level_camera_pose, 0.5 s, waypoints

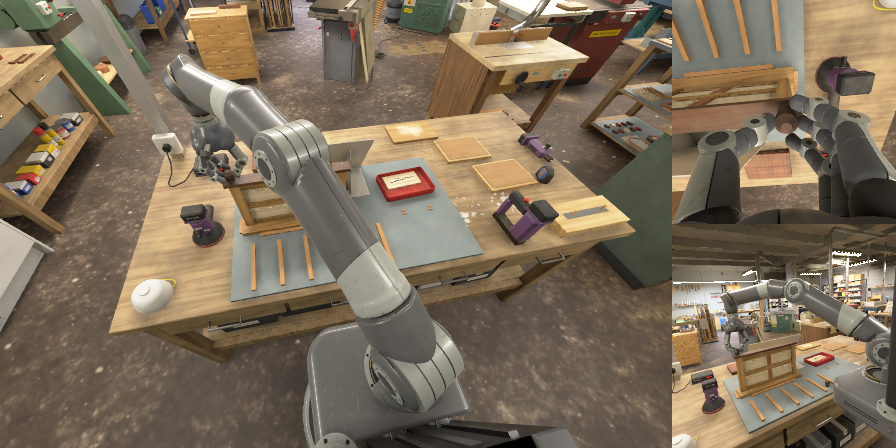R -344 548 617, 0 100 0, -100 0 -5, 27, tips 0 -23 175, 30 16 176, 0 27 178, -30 14 176. Base. Head -11 53. Camera 847, 0 80 60, 100 0 0
R414637404500600500400500495027t500500500i500500500m500500500r500500500 B500500500 E500500

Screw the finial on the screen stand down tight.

R414637404500600500442500581012t500505498i500503501m500493498r500503501
